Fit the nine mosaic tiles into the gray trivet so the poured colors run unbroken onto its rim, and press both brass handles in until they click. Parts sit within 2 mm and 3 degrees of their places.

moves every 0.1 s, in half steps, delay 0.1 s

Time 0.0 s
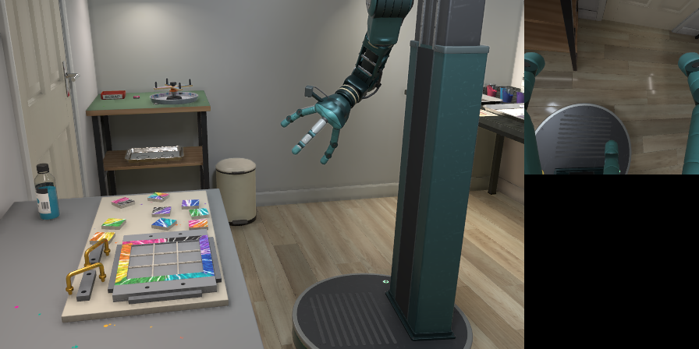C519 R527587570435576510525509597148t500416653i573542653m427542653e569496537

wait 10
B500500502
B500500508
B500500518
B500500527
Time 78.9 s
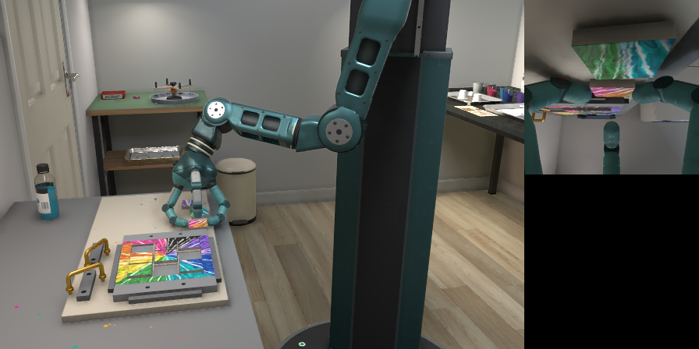C519 R467604480510571431592466479044t500470637i526515637m474515636e541559497

Rt500497501i499500500m502499500
Rt500499500i497498498m502499499
R500502498t500501500i495497497m503498498
hold
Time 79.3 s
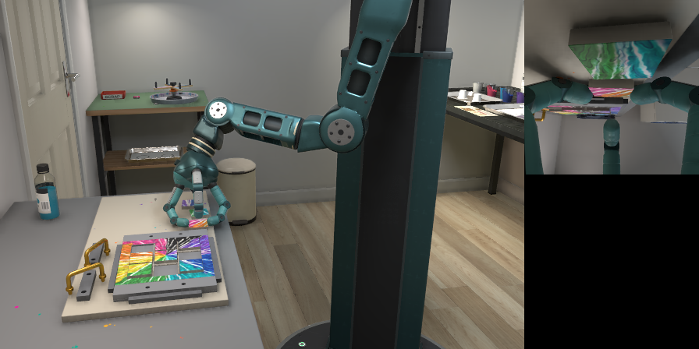C519 R468604480510572431592467479041t500469637i525515636m477513636e541559497

Rt500504498i494496498m505497499
R498492498
R498480498500502498500
R489474491500514494500t500503498i495497498m501500500
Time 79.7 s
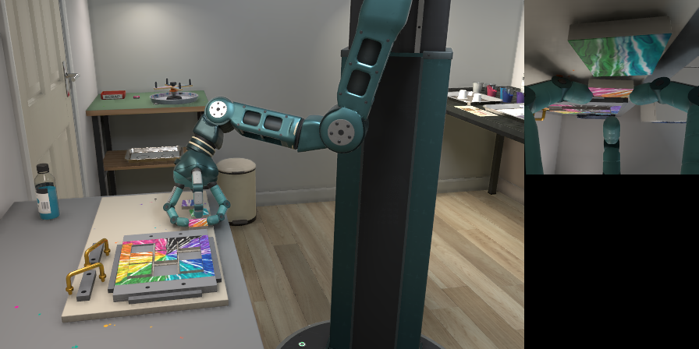C519 R468602480509572431592467478038t500469637i525514637m481511635e541559497

R481474482499528488500i496497498m498501500
R474476474501542486500
R468480469503552484500
R467486467505558484500
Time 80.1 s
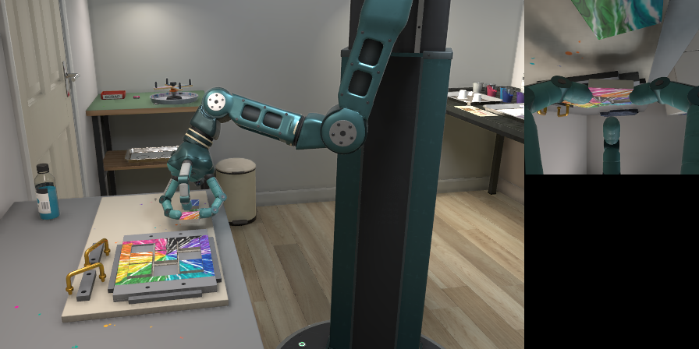C519 R462597475496572431578459453039t500469637i525514637m480512635e542559494

R467490465505562488500i496497498
R469490465507562493500i495497498m501500500
R469490465506562495500t500504498i495496498
R467492465506562497500i494496498m502499500
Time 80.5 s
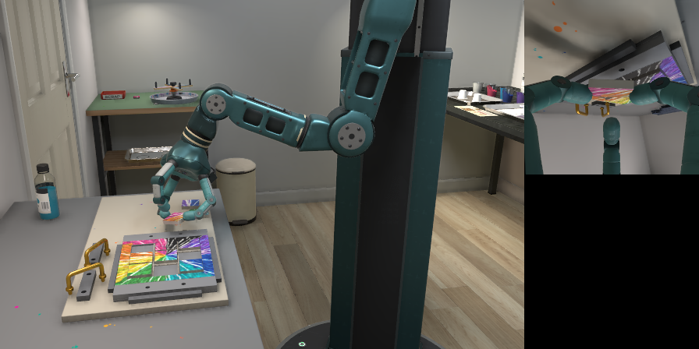C519 R454595468472576442546457422039t500469637i525514637m480512635e543560490

R467494465508564501500i494496497
R467496465508564503500i494496497
R467496465507564507500i495496497
R467500467505560508500
